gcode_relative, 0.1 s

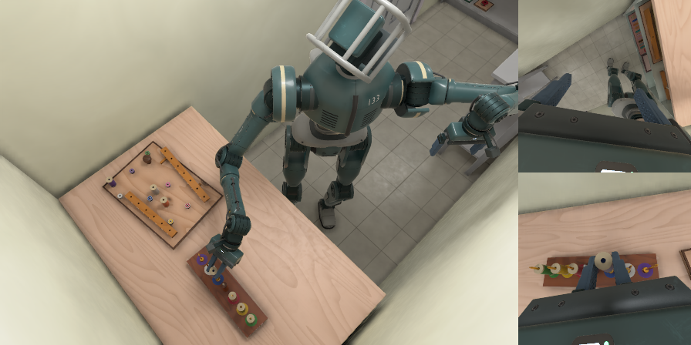R 553 -460 151, 53 -45 -72, -65 -76 0, 26. L 289 279 455, 0 0 -100, 0 -100 0, 110. Base. Camera 828 -302 1421, -45 0 -89, 3 100 -1

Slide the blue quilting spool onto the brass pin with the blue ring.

T1 G91 G1 X-0.4 Y-0.2 Z-5.7 A0.0 B0.0 C0.0 S22.3
